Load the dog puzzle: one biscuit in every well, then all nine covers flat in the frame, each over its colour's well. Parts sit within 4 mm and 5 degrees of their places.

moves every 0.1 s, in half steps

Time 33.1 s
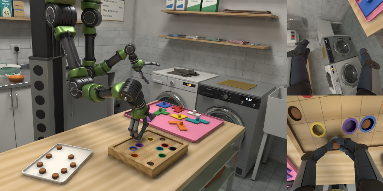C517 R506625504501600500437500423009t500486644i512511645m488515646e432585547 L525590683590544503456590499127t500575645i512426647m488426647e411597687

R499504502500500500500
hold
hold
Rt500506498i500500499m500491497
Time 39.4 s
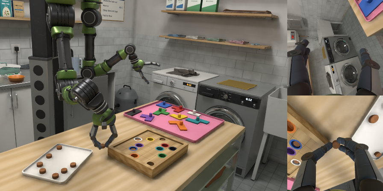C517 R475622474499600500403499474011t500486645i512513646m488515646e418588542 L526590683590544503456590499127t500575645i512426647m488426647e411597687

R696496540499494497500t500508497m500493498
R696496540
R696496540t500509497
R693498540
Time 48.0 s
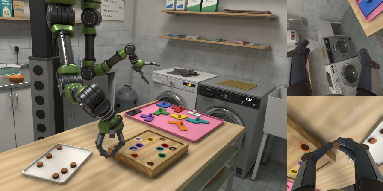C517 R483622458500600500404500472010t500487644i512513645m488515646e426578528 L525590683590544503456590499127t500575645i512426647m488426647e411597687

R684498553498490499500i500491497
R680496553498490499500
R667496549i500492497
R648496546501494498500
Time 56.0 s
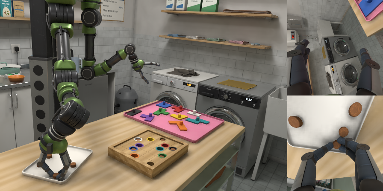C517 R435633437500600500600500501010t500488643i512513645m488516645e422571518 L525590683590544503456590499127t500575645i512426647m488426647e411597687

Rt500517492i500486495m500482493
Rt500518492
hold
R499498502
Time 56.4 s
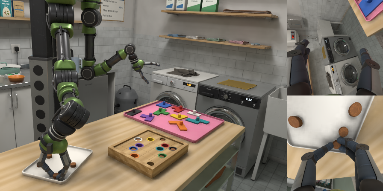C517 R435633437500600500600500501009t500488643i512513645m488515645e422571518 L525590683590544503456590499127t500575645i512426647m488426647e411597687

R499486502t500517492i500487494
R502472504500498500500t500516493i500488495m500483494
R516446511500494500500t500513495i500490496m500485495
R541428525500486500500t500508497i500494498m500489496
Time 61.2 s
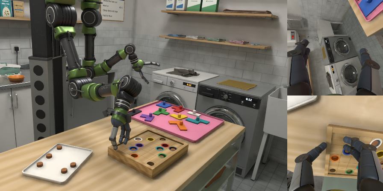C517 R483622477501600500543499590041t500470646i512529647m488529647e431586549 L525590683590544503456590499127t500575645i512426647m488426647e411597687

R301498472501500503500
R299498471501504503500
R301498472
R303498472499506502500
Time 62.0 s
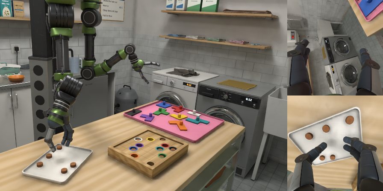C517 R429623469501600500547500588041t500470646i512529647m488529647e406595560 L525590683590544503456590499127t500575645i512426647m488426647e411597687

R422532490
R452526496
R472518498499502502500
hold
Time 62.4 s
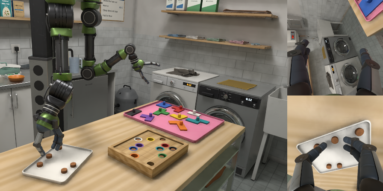C517 R419628467500600500549500587041t500470646i512529647m488529647e403595562 L525590683590544503456590499127t500575645i512426647m488426647e411597687

hold
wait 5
R500500500
hold
hold
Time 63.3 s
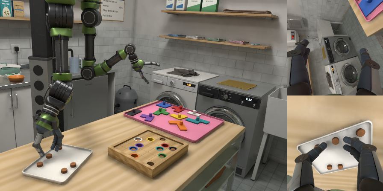C517 R419628467499600500549500587041t500470646i512529647m488529647e403595562 L525590683590544503456590499127t500575645i512426647m488426647e411597687

hold
hold
R494514501501500498500t500509500i500492500m500491500
R494528501t500512500i500488500m500487500
R493530503t500512500i500488500m500487500
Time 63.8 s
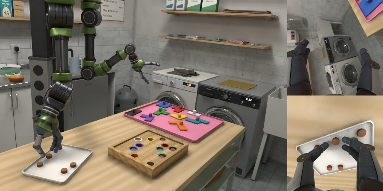C517 R419629467500600500549500587034t500474646i512525647m488525647e403595562 L525590683590544503456590499127t500575645i512426647m488426647e411597687

R494524501t500504499i500497499m500496499
Rt500514495i500490497m500489496
Rt500503499i500498499m500497499
Rt500511496i500491498m500490497
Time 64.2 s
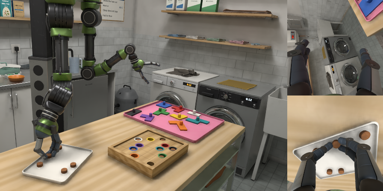C517 R418633467500600500549500587012t500486644i512516645m488515646e403595563 L525590683590544503456590499127t500575645i512426647m488426647e411597687

Rt500519491i500484494m500483493
Rt500522489i500483493m500481492
Rt500517492i500486495m500484494
R499500502t500512495i500490496m500488496
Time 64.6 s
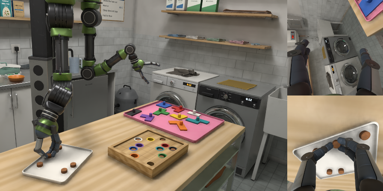C517 R418633467500600500549500587009t500487643i512514645m488513645e403595563 L525590683590544503456590499127t500575645i512426647m488426647e411597687

hold
hold
R499498502
R499488502
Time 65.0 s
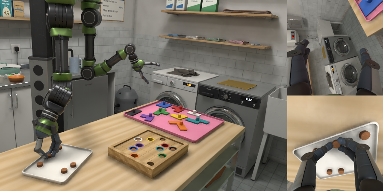C517 R418633467500600500549500587010t500487644i512514645m488513646e403595563 L525590683590544503456590499127t500575645i512426647m488426647e411597687

R505472503
R526448511498498499500t500511496i500491497
R553430522
R596436537500494500500m500489496
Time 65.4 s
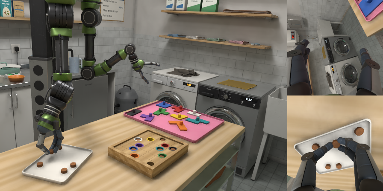C517 R422627468500600500548500588010t500486644i512514646m488513646e404595562 L525590683590544503456590499127t500575645i512426647m488426647e411597687

R634454553500492500500t500510496m500490496
R664476564500490500500i500492497
R680488570500490500500t500509496m500491496
R685494573501490498500m500491497
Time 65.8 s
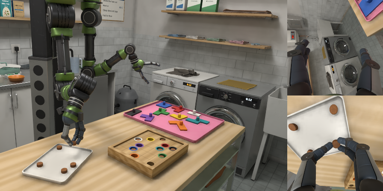C517 R441622475500600500545500589010t500486644i512514646m488513646e409595561 L525590683590544503456590499127t500575645i512426647m488426647e411597687

R687496575501490498500t500509497i500493498
R688498576501492498500i500493497
R691498575501494498500
R689498574
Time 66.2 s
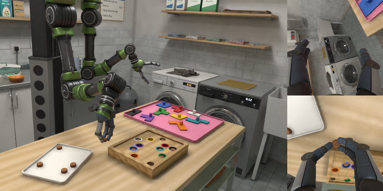C517 R474622487500600500540500592010t500486644i512514646m488513646e420592559 L525590683590544503456590499127t500575645i512426647m488426647e411597687

R688498573
R677498571t500509497i500494498m500492497
R665498567t500508497
R640498557501502498500
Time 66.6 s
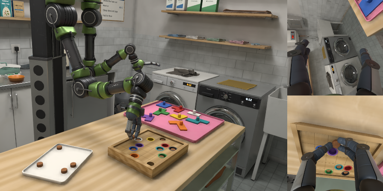C517 R499622497500600500540500592011t500486644i512514646m488513646e436586556 L525590683590544503456590499127t500575645i512426647m488426647e411597687

R614500546499504497500
R579510533
R550518522t500507497m500493497
R525520513
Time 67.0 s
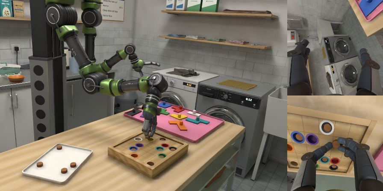C517 R518623504500600500541500591011t500486644i512514646m488513646e447581556 L525590683590544503456590499127t500575645i512426647m488426647e411597687

R513514506i500495498
R503508502500500500500t500508497i500494498m500492497
Rt500509497i500493498
Rm500491497
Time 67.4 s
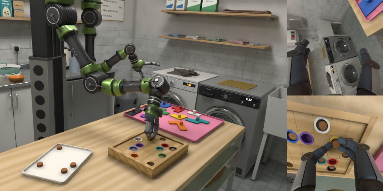C517 R519625505500600500541500591011t500486644i512514646m488513646e448580556 L525590683590544503456590499127t500575645i512426647m488426647e411597687

R497500501
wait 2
Rt500508497i500494498m500492497
Rt500506498i500496498m500494498
R499498502t500502499i500499499m500498499
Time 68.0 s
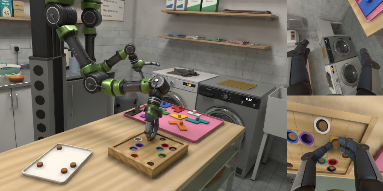C517 R519625505500600500541500591011t500486644i512514646m488513646e448580556 L525590683590544503456590499127t500575645i512426647m488426647e411597687

R500498500t500499500i500501500m500501500
Rt500498500i500502500m500502500
Rt500497500i500503500m500503500
Rt500496500i500504500m500504500
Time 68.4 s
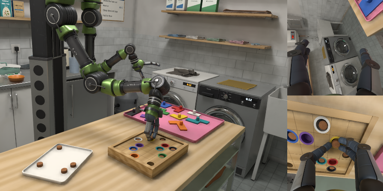C517 R520625505500600500541500591017t500483645i512517646m488516646e448580556 L525590683590544503456590499127t500575645i512426647m488426647e411597687

R499496502t500497500
R497488501t500498500m500503500
R494478501500498500500t500498500m500502500
R478476497t500498501i500501501m500502500
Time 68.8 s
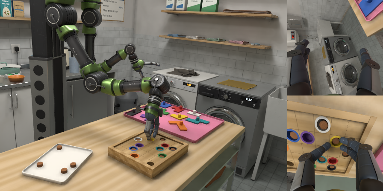C517 R519624505500600500541500591023t500480645i512520646m488520646e448580556 L525590683590544503456590499127t500575645i512426647m488426647e411597687

R452480492500494500500
R415488483500492500500
R377492474500488500500
R347496468500486500500
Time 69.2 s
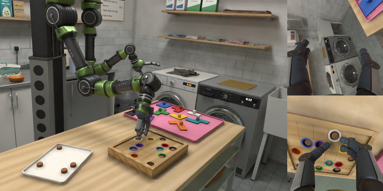C517 R506622502500600500537500593025t500478646i512520647m488521646e440585557 L525590683590544503456590499127t500575645i512426647m488426647e411597687

R328498464500486500500
R319498463500488500500
R315498463
R315498463499494502500
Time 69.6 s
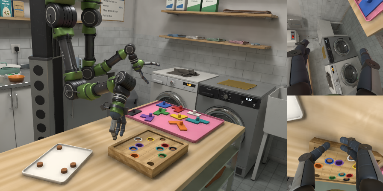C517 R479622496501600500531499595025t500478646i512520647m488521646e421593561 L525590683590544503456590499127t500575645i512426647m488426647e411597687

R315498463
R315498463
R316498464
R324500464499502502500
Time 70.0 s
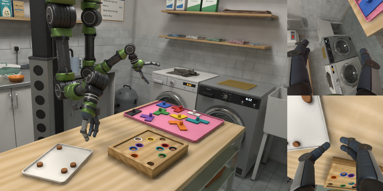C517 R454622490501600500530500595025t500478646i512520647m488521646e406596569 L525590683590544503456590499127t500575645i512426647m488426647e411597687

R336504467499504502500
R358514473499506502500
R382524477
R412530483499504502500
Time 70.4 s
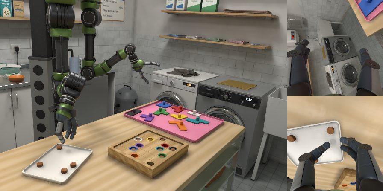C517 R431623485501600500532500595025t500478646i512520647m488521646e400597575 L525590683590544503456590499127t500575645i512426647m488426647e411597687

R439532490
R463524494500502500500
R479516498
hold
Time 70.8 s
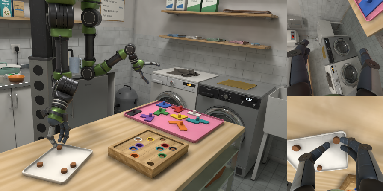C517 R423628484501600500533500594025t500478646i512520647m488521646e399597577 L525590683590544503456590499127t500575645i512426647m488426647e411597687

hold
hold
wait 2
R499514502
R499530502499500502500
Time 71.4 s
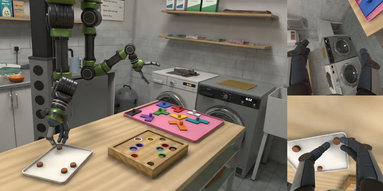C517 R423629484500600500533500594025t500478646i512520647m488521646e399597578 L525590683590544503456590499127t500575645i512426647m488426647e411597687

R498534503
R496526502
hold
R497506501i500501500
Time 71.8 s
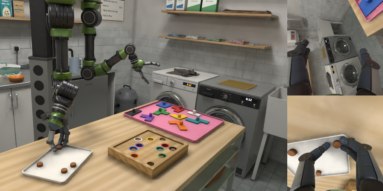C517 R422633484500600500533500594024t500479645i512519647m488521646e398597579 L525590683590544503456590499127t500575645i512426647m488426647e411597687

hold
Rt500499500i500502500
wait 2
Rt500504500i500496500m500496500
hold
Rm500496500
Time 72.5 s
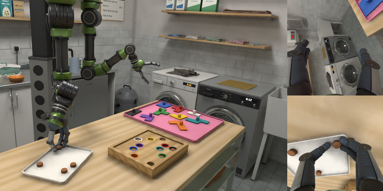C517 R422633483500600499533501594020t500481645i512517646m488518646e398597579 L525590683590544503456590499127t500575645i512426647m488426647e411597687

Rt500504500i500497500m500496500
Rt500511496i500493498m500492498
Rt500521490i500484494m500484494
R499496502t500524487i500481491m500480491
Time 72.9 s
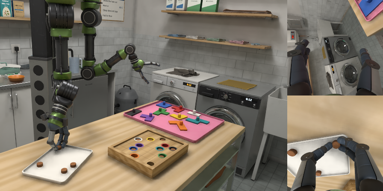C517 R422633484500600500533501594010t500486644i512513646m488515646e398597579 L525590683590544503456590499127t500575645i512426647m488426647e411597687

R499484502t500518491i500485493m500484493
R512464501t500512496i500489496m500487496
R534438504500498500500t500513495i500488495m500486495
R571432505500496500500i500487495
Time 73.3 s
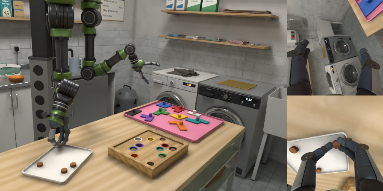C517 R424629484500600500533500594009t500487644i512513645m488514646e399597577 L525590683590544503456590499127t500575645i512426647m488426647e411597687

R612444509500492500500i500488495
R649464510500492500500t500512495i500489496m500488495
R672482511501492498500i500490496
R685490513t500511496m500489496
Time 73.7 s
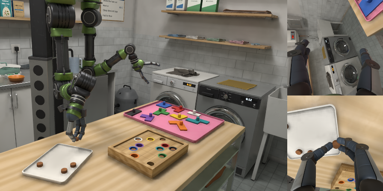C517 R444622485499600500529501596010t500487644i512513645m488514646e404596569 L525590683590544503456590499127t500575645i512426647m488426647e411597687

R691496515t500510496i500491496
R693496516
R691496515499502497500t500510496i500491497m500490496
R684496515499504497500
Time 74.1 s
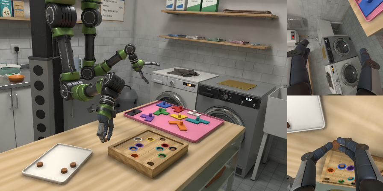C517 R474622487499600500528500596010t500486644i512513645m488514646e419593559 L525590683590544503456590499127t500575645i512426647m488426647e411597687

R671496513499506497500i500492497
R649498512501506498500t500509497
R621500510500506500500
R591508509500506500500
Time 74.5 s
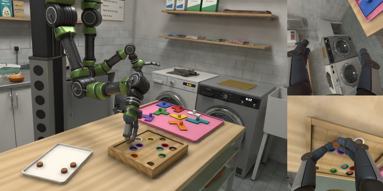C517 R499622488500600500531500595010t500486644i512513646m488514646e435586553 L525590683590544503456590499127t500575645i512426647m488426647e411597687

R559516506t500509497m500491497
R534520504t500508497i500493497
R516516501499502497500m500492497
R506510502
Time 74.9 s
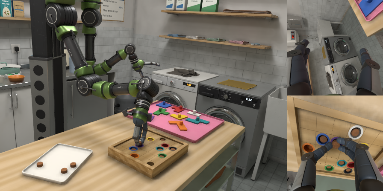C517 R507625489499600500533500594010t500486644i512512646m488514646e441583551 L525590683590544503456590499127t500575645i512426647m488426647e411597687

Ri500494498
hold
R499500502
Rt500507498
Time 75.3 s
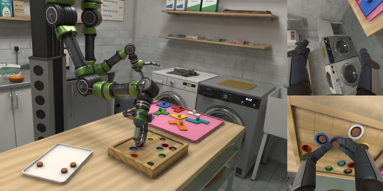C517 R507625489500600500534500594010t500486644i512513646m488514646e441583551 L525590683590544503456590499127t500575645i512426647m488426647e411597687

hold
hold
Rt500504499i500497499m500496499
R498498503500498500500t500500499i500501500m500500501
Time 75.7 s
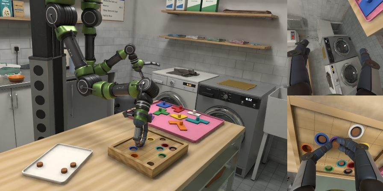C517 R507626489500600500534500594011t500485645i512512646m488514646e441583551 L525590683590544503456590499127t500575645i512426647m488426647e411597687

Rt500499500i500502500m500502500
Rt500498500i500503500m500503500
Rt500497500i500504500m500504500
R499496502t500491500i500510500m500508500
